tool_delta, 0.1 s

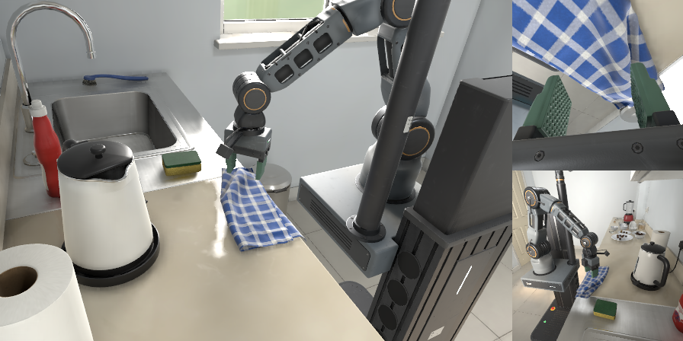R 9 476 754, -1 100 1, -95 -1 30, 60. Camera 557, 4 54 84, 100 -7 0

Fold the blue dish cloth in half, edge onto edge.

R530493510501501542500
